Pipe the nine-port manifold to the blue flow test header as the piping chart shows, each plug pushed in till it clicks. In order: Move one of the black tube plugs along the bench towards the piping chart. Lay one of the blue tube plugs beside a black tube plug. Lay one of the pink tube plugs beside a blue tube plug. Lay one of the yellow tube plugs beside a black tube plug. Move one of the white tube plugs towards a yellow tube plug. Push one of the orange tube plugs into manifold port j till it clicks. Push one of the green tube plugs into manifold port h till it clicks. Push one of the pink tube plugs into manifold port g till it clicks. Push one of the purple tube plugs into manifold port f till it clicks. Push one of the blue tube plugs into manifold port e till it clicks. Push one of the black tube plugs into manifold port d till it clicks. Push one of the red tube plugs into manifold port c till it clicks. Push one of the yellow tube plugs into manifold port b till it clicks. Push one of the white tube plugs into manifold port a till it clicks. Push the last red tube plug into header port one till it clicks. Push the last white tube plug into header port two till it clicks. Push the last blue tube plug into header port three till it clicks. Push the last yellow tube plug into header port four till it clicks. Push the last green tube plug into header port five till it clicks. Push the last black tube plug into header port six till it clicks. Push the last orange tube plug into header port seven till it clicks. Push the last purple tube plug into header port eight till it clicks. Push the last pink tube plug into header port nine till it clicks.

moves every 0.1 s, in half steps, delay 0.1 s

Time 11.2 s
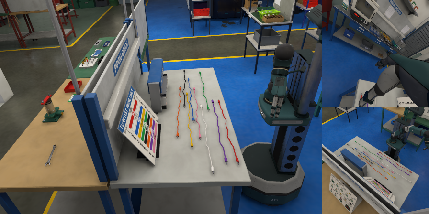C534 R613654465501600499454500411096t515488623i521606624m504606625e658642564

hold
R500496500
R500488500e500488500
R500478500e502474502
R500466502e502462502
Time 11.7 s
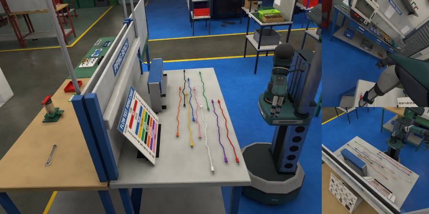C534 R613651465501600499454500411096t515488623i521606624m504606625e658640563

R500456502e498462498
R500446500e497464492
R500448500e497462492
R500454500e500458498
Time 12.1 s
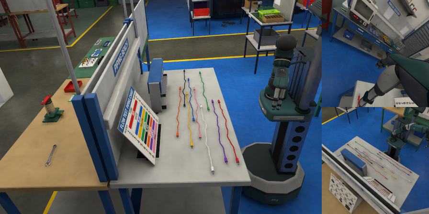C534 R613641465501600500454500411096t515488623i521606624m504606625e657632562

R500458500e500456502
R500456500e500456500
R500456500e500456500
R500454500e500456500
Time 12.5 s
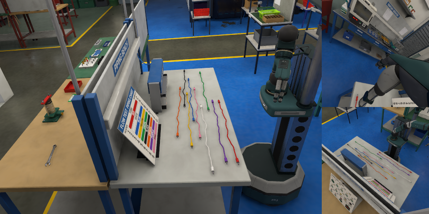C534 R613632465501600500454500411096t515488623i521606624m504606625e657623562

R500454502e500454502
R500456502e502454502
R500456500e500456502
R500454500e500458498
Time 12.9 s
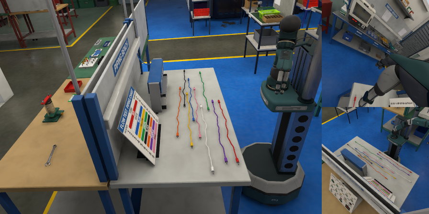C534 R613622465501600499454500411096t515488623i521606624m504606625e657613562

R500456500e500456500
R500456500e500454500
R502456502e502454502
R502456500e500456500
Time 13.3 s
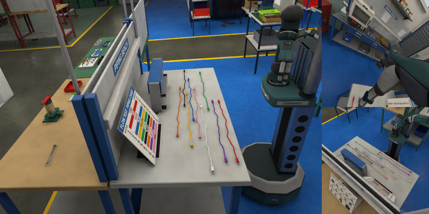C534 R613613465501600500454500411096t515488623i521606624m504606625e657604562

R500460500e502456502
R500468500e503452508
R500478502e505460510
R500488502e502478504
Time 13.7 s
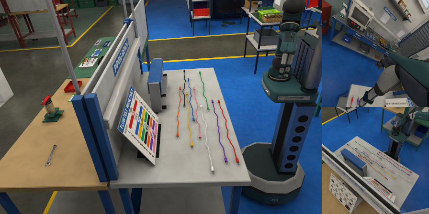C534 R613606465501600499454500411096t515488623i521606624m504606625e658595564

hold
hold
hold
hold
Rm500499500
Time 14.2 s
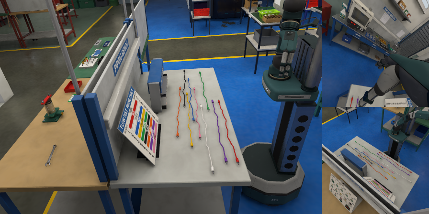C534 R613606465501600500454500411096t515488623i521606624m504606625e658594564

Ri498500500m500488501
Ri496500500m500457488
Ri495500500m501442464
Rm502457455
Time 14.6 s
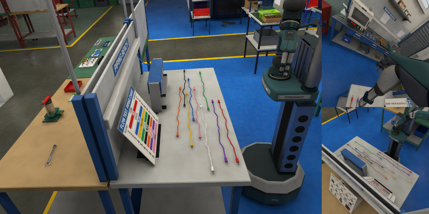C534 R613606465501600500454500411081t515488623i517606624m504562612e658594564

Ri498500500m502481466
hold
Rm500498493
Rm500500495
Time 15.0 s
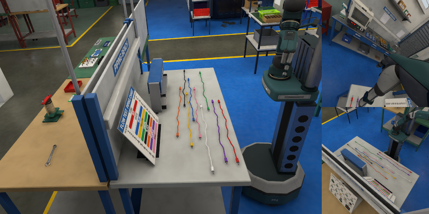C534 R613606465501600500454500411072t515488623i516605624m506543578e658594564

R492504505500502500500t500510501i500490501
R475512516500506500500t500512501i500489501
R454520531500510500500t500513501i500487500
R435528546500514500500t500510496i499487489
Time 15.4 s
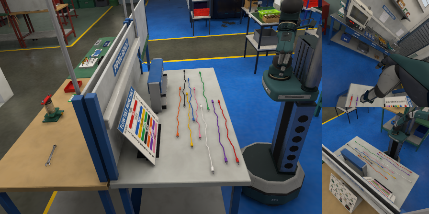C534 R608608468501600500451500413054t515500624i516593625m506544574e657592567

R422536557500518500500t500511490i500486484
R418540563500518500500t501513483i501489485
R419540567500518502500t501510486i502490492
R419542573500520502500t500511491i501490497
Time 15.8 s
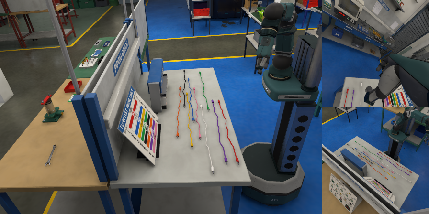C534 R592617480501600499440500420030t517515609i516576608m506544574e656589575

R421540575500520500500t500510497i500494499
R423540577500520500500t500503499i500499500
R427542579500520500500t501506498i501494498m500500498
R428542583500520500500t501500500i500498500m500499500
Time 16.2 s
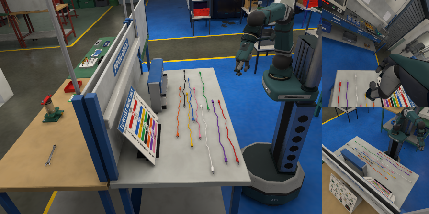C534 R576626495501600499429500430019t517523606i517569607m506544574e655587582

R432540588502518502500t500502500m500500501
R436542588502518502500t500503499i501496499m500499500
R438542590500520500500t500501500i500501500m500500501
R442542592500520500500
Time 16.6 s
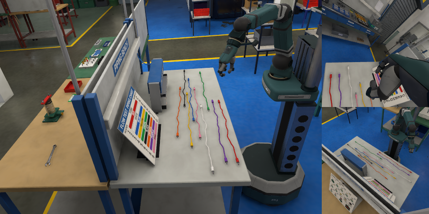C534 R563634513500600499420500440013t517527605i518566607m506543574e654585587

R446542595500520500500i499503501
R450542597500520500500
R452542597502520500500
R455542599502520500500
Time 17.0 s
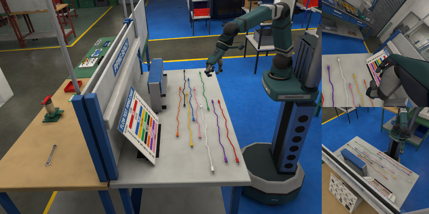C534 R553643532500600499412500453015t517526606i517569607m506543575e654585592

R459544602500520500500
R463544604500520502500
R467542604502520502500
R471542606502520500500
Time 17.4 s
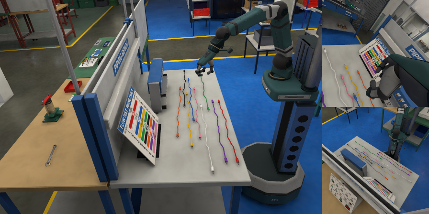C534 R545653552500600499406499466015t517526606i517569607m506543575e653584596

R477544607502520500500
R481544607500520500500
R483544607500520500500
R487544607500520500500
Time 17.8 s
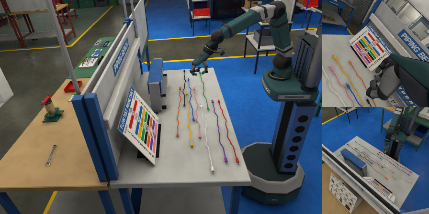C534 R541662573500600499402500481015t517526606i517569607m506543575e652584600

R491544608502520500500
R497544610502520500500
R501544610500522500500
R505544609500522500500
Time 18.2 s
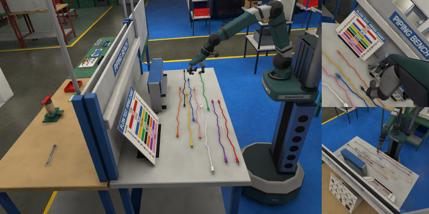C534 R540671595500600499400500496015t517526606i517569607m506543575e650584604

R507546607502520500500
R513546607502520500500
R517546607500522500500
R521546608500522500500
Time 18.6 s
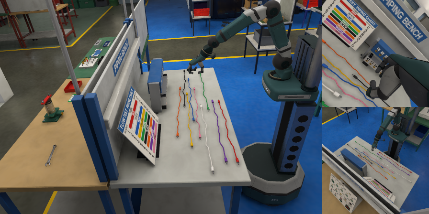C534 R543681616500600499401500511015t517526606i517569607m506543575e648585609

R525546606502520500500
R529546604502520500500
R533546602502522500500
R537546601500522500500
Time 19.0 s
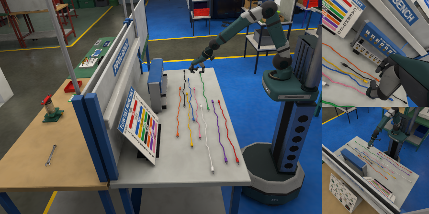C534 R548691636500600499403500526015t517526606i517569607m506543575e646586615

R542546599500522500500
R546546597502522500500
R550546595502522500500
R552546594502522500500
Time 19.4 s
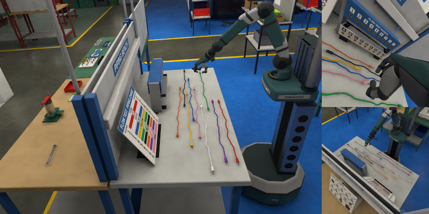C534 R557700656500600499409500541015t517526606i517569607m506543575e645588621

R556548592502522500500
R560548588502522500500
R563546582500522498500
R561544576500520498500
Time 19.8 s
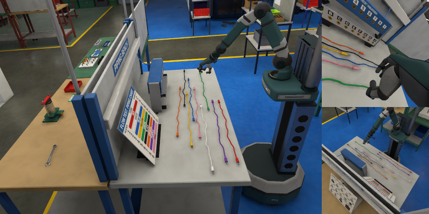C534 R569710673500600499417500555015t517526606i517569607m506543575e643591629

R550534561502516500500
R528516534
hold
R502500502
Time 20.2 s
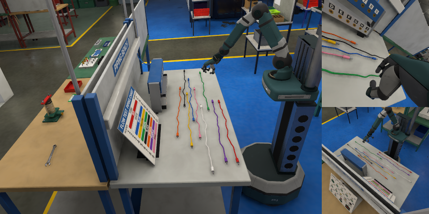C534 R575715681499600500421499561015t517526606i517569607m506543575e643592633

hold
R507504509500502500500
R521512521500506500500
R524516526500508500500
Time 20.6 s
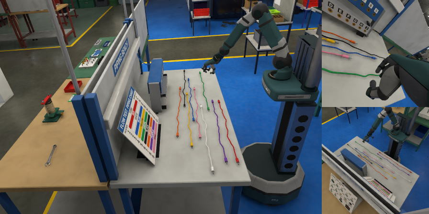C534 R577716683500600500422500563015t517526606i517569607m506543575e643593635

R515512517
hold
hold
hold
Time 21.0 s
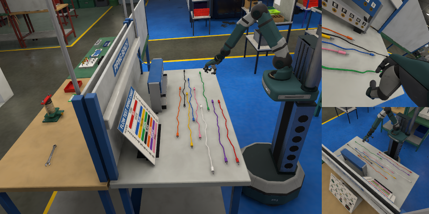C534 R579717685500600500423499564015t517526606i517569607m506543575e643594636

B501500503
B506500513
B512500528
R498500498 B519501543
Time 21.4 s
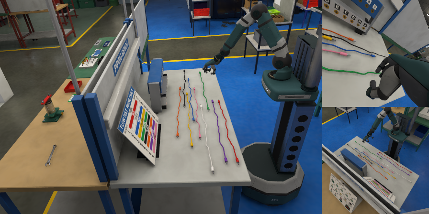C534 R574717681499600500421499561015t517526606i517569607m506543575e640593634

R498500498 B524501556
B529502565
B532502571
R498500498 B533502574
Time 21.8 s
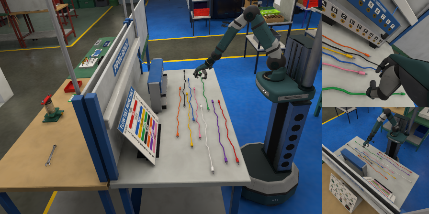C534 R550717658499600500411499546015t517526606i517569607m506543575e624593624

B532502573
B530502569
B527502560
R500500502 B521501548
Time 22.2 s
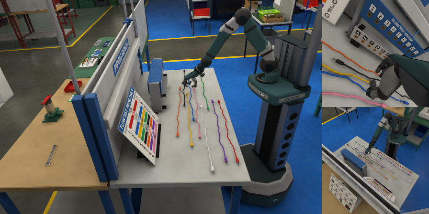C534 R530717628500600500404500527015t517526606i517569607m506543575e609593610

B515501534
B508501519
R502500500
R502500502
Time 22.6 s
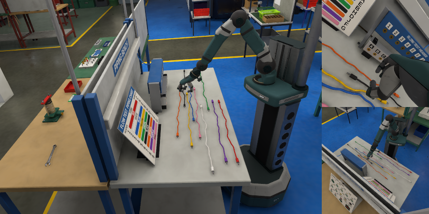C534 R524717618500600500402500521015t517526606i517569607m506543575e604593605

hold
hold
hold
R502516498 B500500500
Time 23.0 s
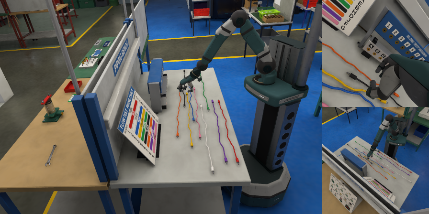C534 R525717618500600500402499521015t517526606i517569607m506543575e604593605

R502532498
R502544496
R502548494
R502542494500498500500
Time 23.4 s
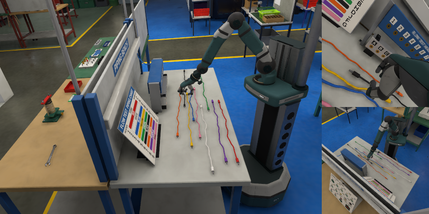C534 R525725617500600500402500521015t517526606i517569607m506543575e599597606

R502530496
R500516498
hold
hold
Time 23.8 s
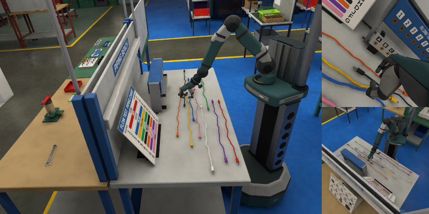C534 R525730617500600500402500520015t517526606i517569607m506543575e596600606

hold
R500500498
R498504494
R497506492500498498500
R495506492
R495506492500498500500
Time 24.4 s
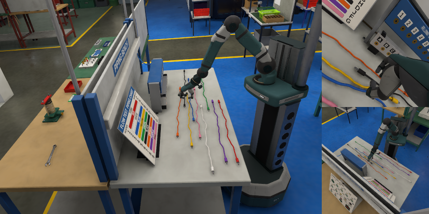C534 R525730616500600500402500519015t517526606i517569607m506543575e595601606

R497506490500498500500
R497508490500498500500
R497508492500498500500
R495506492500498500500
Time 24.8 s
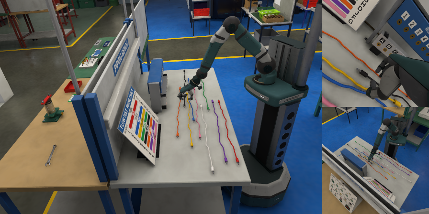C534 R524732614500600500402500518015t517526606i517569607m506543575e593602605

R495506490500498500500
R495506490500498500500
R495506490500498500500
R497506492500498500500
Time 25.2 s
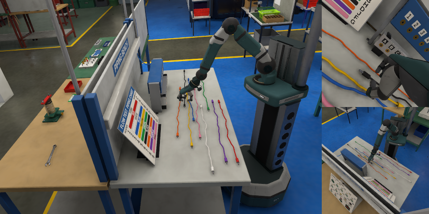C534 R523733612500600500401500516015t517526606i517569607m506543575e592603604

R497506492500498500500
R497506490500498500500
R495506490500498500500
R496508494
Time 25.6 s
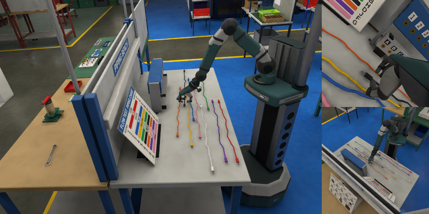C534 R522735610501600500401501515015t517526606i517569607m506543575e591604604

R500512498
R500512500
R500512500
R500512500
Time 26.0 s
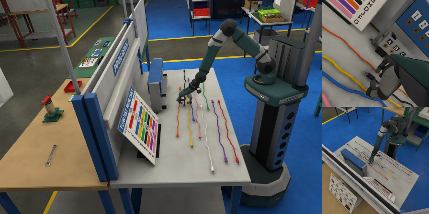C534 R522737610501600500401501514015t517526606i517569607m506543575e589606604

R500512500
R500510500
R500510500
R500510500
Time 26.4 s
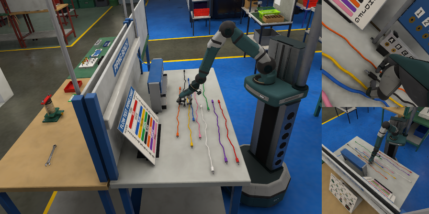C534 R522739610501600500401501514015t517526606i517569607m506543575e588607604

R500510500
R500508500
R500508500
R500512500
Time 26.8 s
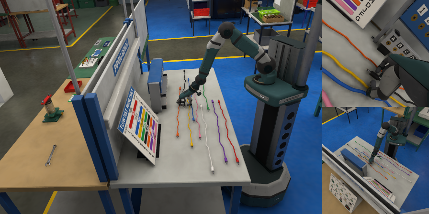C534 R522741610500600500401500515016t517525606i517569607m506543575e587608604

R500514500
R500500500
Rt500500501
hold
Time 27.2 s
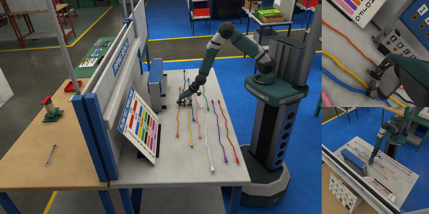C534 R522741610501600500401501515016t517525606i517569607m506543575e587608604

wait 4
R502504500
hold
hold
R500506500
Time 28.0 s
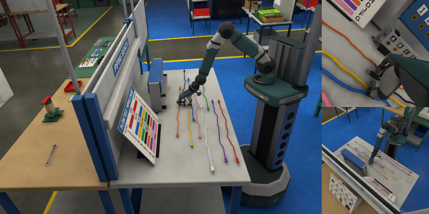C534 R522741610500600500401500515016t517525607i517569607m506543575e587608604

R500508500i500499501
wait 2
Rt500501500
hold
Rt501506500i501494500
hold
Ri501494499
R502508500i501494499
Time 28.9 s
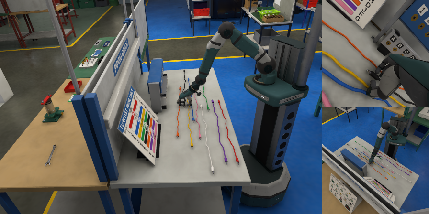C534 R521741610500600500401500515011t518528607i518565609m506543575e587608604

Ri501494499
Rt499497500
Ri500495500
Ri500495500
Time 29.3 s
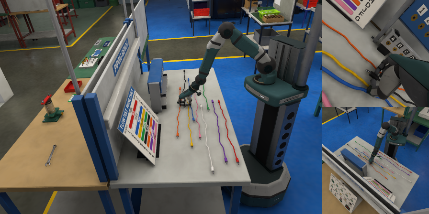C534 R521741610500600500401500515009t518528607i518560608m506543575e587608604

Rt500498500
Rt500499500i501495500
Ri501495500
Ri501495499
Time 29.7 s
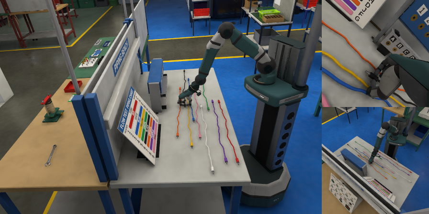C534 R521741610500600500401500515008t518527606i519556608m506543575e587608604

Ri501495499
Ri500495499
Ri500499500
Rt500503499i500498498m500500498
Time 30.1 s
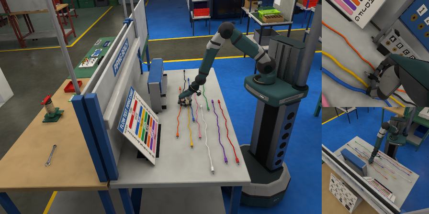C534 R521741610500600500401500515006t517526606i519552608m506543575e587608604

Rt500507498i501495497m500500497
Rt500508498i501494497m500500497
Ri501493497m500500497
Rt501506498i502491496m500500497
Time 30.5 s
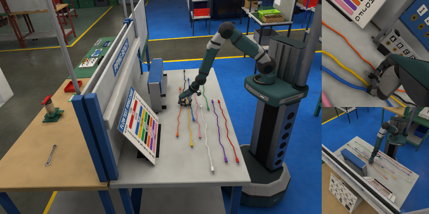C534 R522741610500600500401500515003t518531606i519554608m506543572e587608604

Ri502490495m500500497
Rt500505497m500500497
hold
Rt500506496i499489494m500500497
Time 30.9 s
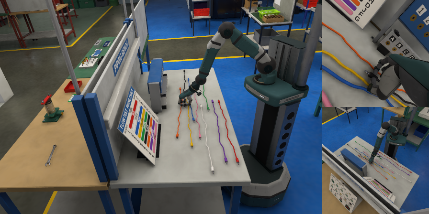C534 R522741610500600500401500515001t519532607i522554609m506544568e587608604

hold
Rm500500497
hold
hold
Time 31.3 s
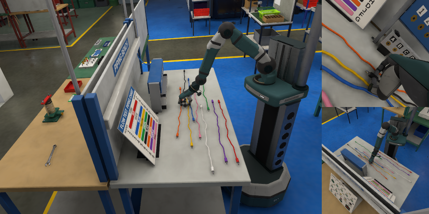C534 R522741610500600500401500514001t518533607i519555609m506544565e587608604

R500490494m500501498
R499474482498498500500t501510494i504484490m500501500
R493474447496494500500t501517489i505478484
R492484415494490502500t501519488i505477483m500501500
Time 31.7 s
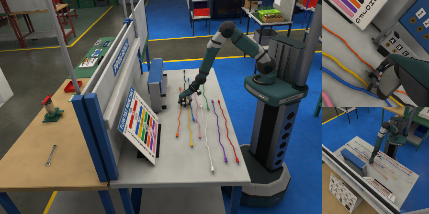C534 R521737607500600499401500513002t519533607i518555609m506544563e589605601

R491494397492490501500
R493498391490490501500i505477482
R495500387490488499500
R495500385490488499500
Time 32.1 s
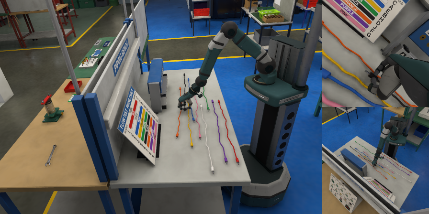C534 R520736586499600493400500506002t518533607i519554610m506545563e589606592

R495500385490490501500
R497500386490490501500
R497500386490490499500
R497500386490490499500
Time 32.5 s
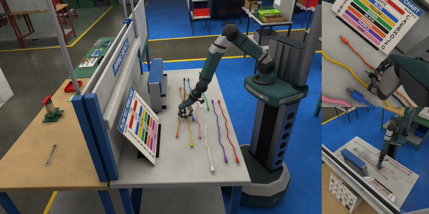C534 R519736563500599486400500498002t518533607i519554610m506545563e588607581

R495500387490490499500
R497500388490490499500
R497500388490490499500
R497500388490490499500
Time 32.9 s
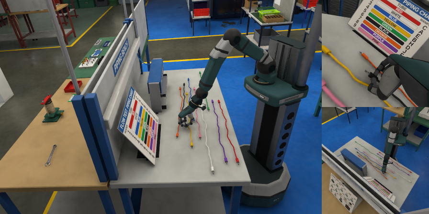C534 R518736539502598480400500491002t518533607i519554610m506545563e588611571

R497500388490492499500
R497498388490492499500
R497500388490492499500
R497500390490494499500
